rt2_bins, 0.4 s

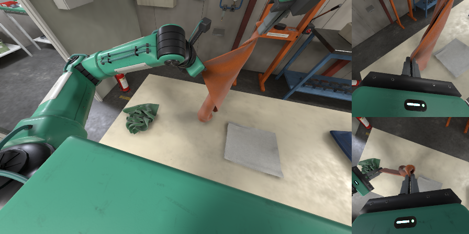R 588 -103 1364, 45 18 -87, 49 -87 8, 4. L 571 55 1222, 70 -34 -63, -63 -71 -32, 3. Base. Head 17 54. Camera 125 22 1492, 55 17 -82, 30 -95 0

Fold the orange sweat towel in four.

0 113 123 129 104 115 163 255 117 147 149 156 132 112 247 128 128 128 128 128
